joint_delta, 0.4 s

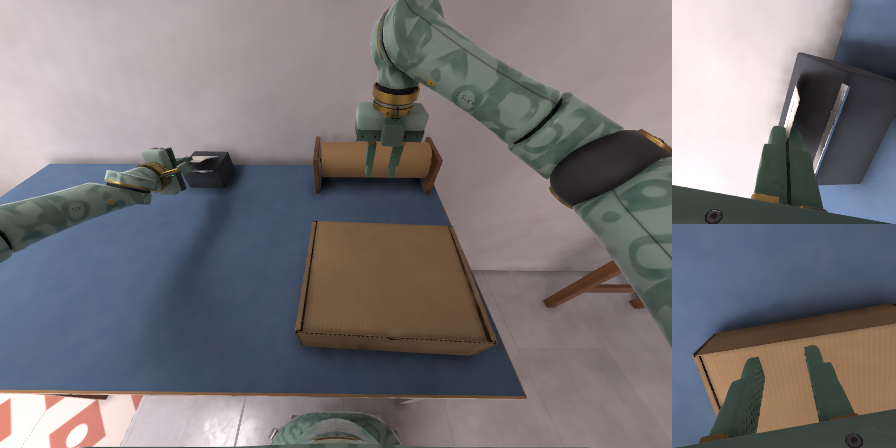R joints 98 18 -68 80 138 -140 114, 558 -88 1024, 1 2 -100, 0 -100 -2, 34. L joints 84 55 -93 69 -5 -14 14, 749 437 918, 95 -3 -30, -30 -1 -95, 0. Torso joints 260. Base. Head 0 49. Camera 178 0 1292, 66 0 -75, 0 -100 0

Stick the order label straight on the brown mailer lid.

L516501485502515500494499 B500500500
